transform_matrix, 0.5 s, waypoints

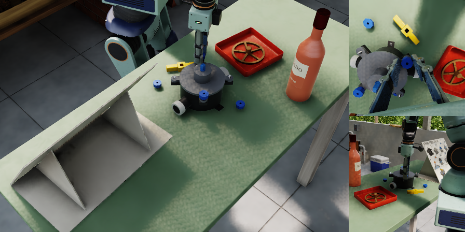R 306 -255 104, 0 0 -100, -4 100 0, 36. Camera 590 -1219 992, -23 60 -77, 93 36 0
matrix: -0.999 -0.043 0.000 0.306 -0.043 0.999 -0.004 -0.255 0.001 -0.004 -1.000 0.104; gripper: 0.036

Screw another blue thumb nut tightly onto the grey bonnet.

matrix: -0.432 -0.902 0.003 0.305 -0.902 0.432 -0.005 -0.256 0.003 -0.005 -1.000 0.105; gripper: 0.037
